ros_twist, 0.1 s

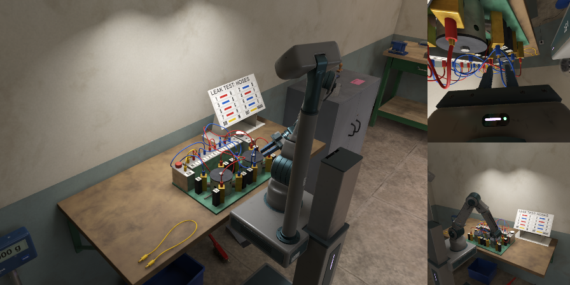R 310 -166 174, 40 76 -52, -89 46 0, 27. Base. Camera -557 998 1094, 62 -59 -52, -68 -73 1

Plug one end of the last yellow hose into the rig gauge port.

twist: {linear: {x: 0.094, y: 0.078, z: 0.098}, angular: {x: 0.24, y: 0.41, z: -0.18}}
gripper: {position: 0.036}
cmd_vel: {linear: {x: 0.000, y: 0.000}, angular: {z: 0.00}}
